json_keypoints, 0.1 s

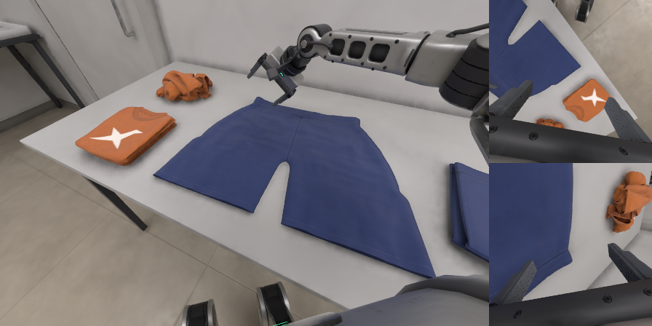R 667 -197 910, 55 36 -75, 46 63 63, 110. L 426 97 1201, 0 0 -100, 0 100 0, 110. Base. Head -12 48. Camera 117 -16 1187, 65 -14 -74, -21 -98 0
{"right": {"points": [600.4, -239.9, 1000.0, 637.1, -238.1, 868.6, 696.3, -156.4, 950.5]}, "left": {"points": [425.3, 96.5, 1321.3, 425.5, 161.5, 1201.3, 425.6, 31.5, 1201.3]}, "base": [0.0, 0.0, 0.000], "head": [-0.208, 0.839]}

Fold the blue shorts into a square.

{"right": {"points": [608.6, -221.5, 1005.2, 651.1, -246.4, 877.9, 698.5, -142.4, 939.9]}, "left": {"points": [425.3, 96.6, 1321.4, 425.4, 161.6, 1201.4, 425.5, 31.6, 1201.4]}}
